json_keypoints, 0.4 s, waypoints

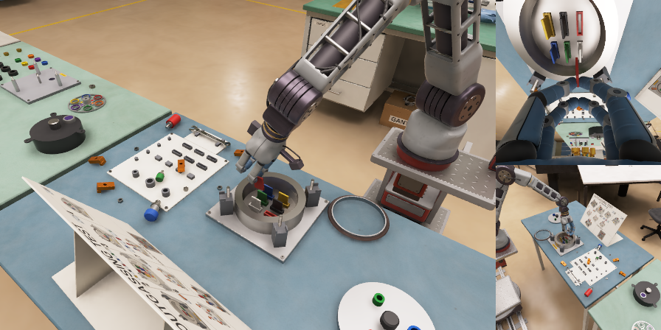R 775 -306 128, -1 -37 -93, 100 0 -1, 0, tips 18 -8 146, 18 7 147, -18 6 145, -18 -6 145. Base. Camera 1280 47 665, -62 -45 -64, -60 80 2
{"arm": {"points": [775.5, -260.8, 239.0, 764.6, -305.6, 127.8, 784.6, -305.6, 127.7], "thumb": [18.0, -7.9, 146.1], "index": [18.4, 7.1, 146.6], "middle": [-18.4, 5.6, 145.5], "ring": [-18.4, -5.7, 145.4]}, "base": [0.0, 0.0, 0.000]}

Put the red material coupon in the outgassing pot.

{"arm": {"points": [781.0, -220.0, 197.0, 769.7, -262.0, 84.7, 789.7, -262.1, 84.5], "thumb": [18.0, 1.9, 141.6], "index": [18.4, -6.3, 139.8], "middle": [-18.4, -5.3, 140.3], "ring": [-18.4, 5.2, 140.3]}}
